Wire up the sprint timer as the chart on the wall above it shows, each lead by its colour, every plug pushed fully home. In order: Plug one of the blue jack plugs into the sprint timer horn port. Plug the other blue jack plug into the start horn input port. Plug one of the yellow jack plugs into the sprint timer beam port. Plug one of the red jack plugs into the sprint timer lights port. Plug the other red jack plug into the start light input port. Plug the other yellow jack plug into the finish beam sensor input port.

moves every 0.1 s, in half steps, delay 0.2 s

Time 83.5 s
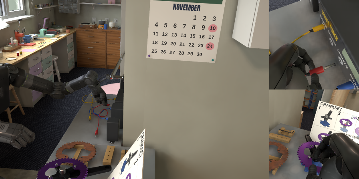C521 R406636462536586536593469480007t517531606i518562608m506544574r490540566l478539560e294620421 L462673629536588467496466406002t518465606i519442608m507455563r490457555l478458550e381658652

hold
hold
hold
hold
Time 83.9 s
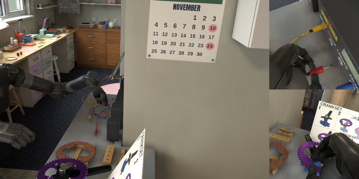C521 R405636462537586536593469480007t517531606i518562608m506544574r490540566l478539560e294620421 L462673629536587467496467406002t518465606i519442608m507455563r490457555l478458550e381658652

hold
hold
L501498503
L504500502499498497500
L507500503500496496500
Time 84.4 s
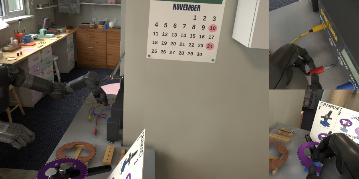C521 R405636462537586536593469480007t517531606i518562608m506544574r490540566l478539560e294620421 L462674629536588467496467406002t518465606i519442608m507455563r490457555l478458550e381658652

L509500504
L510498502499498497500
L511498500
L511500500
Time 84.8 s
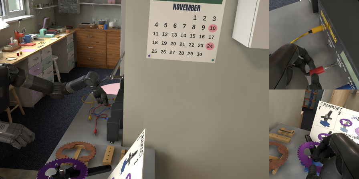C521 R405636462537586536593469480007t517531606i518562608m506544574r490540566l478539560e294620421 L464674629538587468497467406002t518465606i519442608m507455563r490457555l478458550e381658652

L510498502
L510498502
L511498500
L511498500
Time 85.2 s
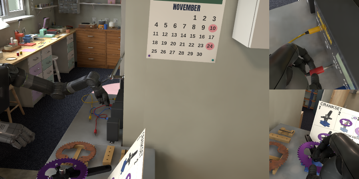C521 R405636462537586536593469480007t517531606i518562608m506544574r490540566l478539560e294620421 L466674629538586467497466406002t518465606i519442608m507455563r490457555l478458550e382657650

L511498500
L508498501
L506498500t502491496i501509495
L506500500t502489495i501511494
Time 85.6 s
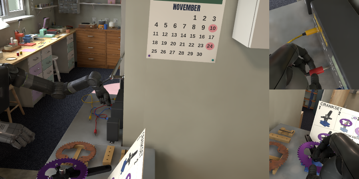C521 R405636462537586536593469480007t517531606i518562608m506544574r490540566l478539560e294620421 L468674629538586468497466406002t517465605i519442608m507455563r490457555l478458550e384656649

Lt503487493i502513492
Lt503485492i503514491
Lt503483491i503516490
Lt503483491i502516490
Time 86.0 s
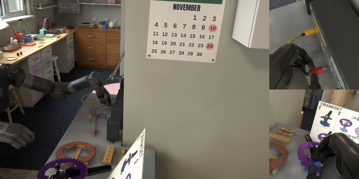C521 R405635462537586536593469480007t517531606i518562608m506544574r490540566l478539560e294620421 L469674629538586468497466406001t517465605i518442607m507455563r490457555l478458550e384656649

L502498501
L504498500
L506498500
L508498501
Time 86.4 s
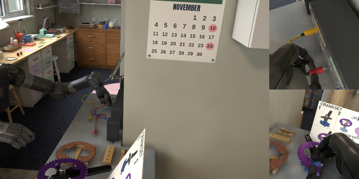C521 R405636462537586536593469480007t517531606i518562608m506544574r490540566l478539560e294620421 L469674629539586468497466406001t517465606i519443607m507455563r490457555l478458550e384656649

L506498500
hold
L506500500
hold
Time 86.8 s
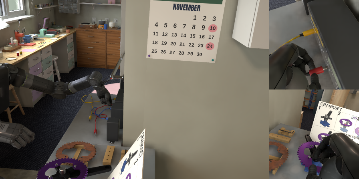C521 R405635462537586536593469480007t517531606i518562608m506544574r490540566l478539560e294620421 L470674629538586468497466406001t517465606i519443607m507455563r490457555l478458550e384656648

L508500501
L513500501
L520500499
L524500499
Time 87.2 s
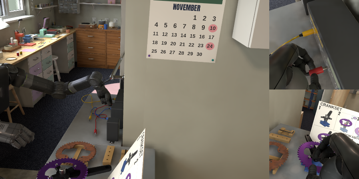C521 R405635462537586536593469480007t517531606i518562608m506544574r490540566l478539560e294620421 L470674629538586468497466406001t517465605i519443607m507455563r490457555l478458550e385656648

L526500500
L529500499
L526500500
L520500499
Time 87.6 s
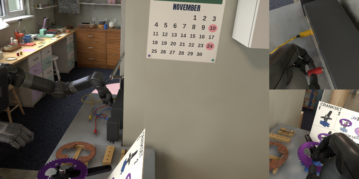C521 R405635462537586536593469480007t517531606i518562608m506544574r490540566l478539560e294620421 L473674629538586468497466406001t515465605i519443607m507455563r490457555l478458550e386654646

hold
hold
hold
L508500501t504488494i502512493
L502498501500500500500t501497498i500504498
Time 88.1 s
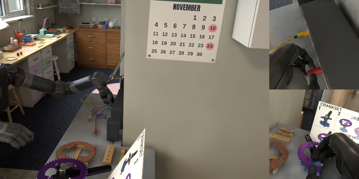C521 R405635462537586536593469480007t517531606i518562608m506544574r490540566l478539560e294620421 L474674629538587468497466406001t515465605i519442607m507455563r490457555l478458550e387654645

L500498500t500501500i500499500
L502498501t500502500
L499494502t500503500i500499500
L493486501500502500500t500503500i500499499
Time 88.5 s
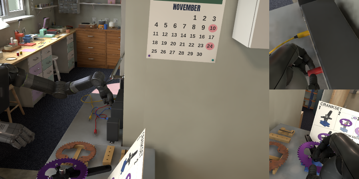C521 R405636462537586536593469480007t517531606i518562608m506544574r490540566l478539560e294620421 L474673628539586468497466406003t514466605i519440608m507455563r490457555l478458550e387654646

L478470495501512498500e492494520
L460460486503524497500t501500500i500499499e485496533
L443454464507542492500t500499500
L434458445511556489500t501500500i500499500m500501504r500501502l500500502
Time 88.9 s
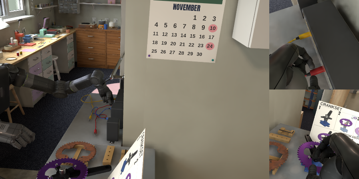C521 R406636462536586536593469480007t517531606i518562608m506544574r490540566l478539560e294620421 L471668627537586466490467406006t514468605i518439607m507455563r490457555l478458550e385653649

L440468424512566487500t502500501i500499501m500502507r500502506l500501503
L452482405512570487500t502501501m500501508r500502504l501502506
L470496388512572487500t502501501m500500506r500502506l501501503
L482504380512572486500i499500500m500500505r500501505l501502503e505506489
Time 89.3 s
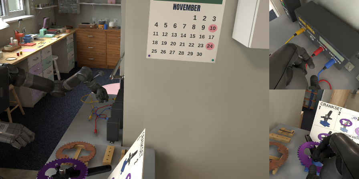C521 R405635462537586536593469480007t517531606i518562608m506544574r490540566l478539560e294620421 L460662615530587460455476414006t516468605i518438607m507457568r490458559l478459553e381655654

L487508378512572486500l501501503
L486508380512570486500
L487506383510570487500r500500502
L489506390510564487500l500500502
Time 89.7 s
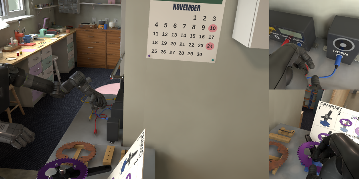C521 R405636462537586536593469480007t517531606i518562608m506544574r490540566l478539560e294620421 L455664591517588457417489445007t517469606i518438608m507457573r490460564l479461557e381657652

L491504416508550490500
L495504444505534493500
L498500473502518496500
hold
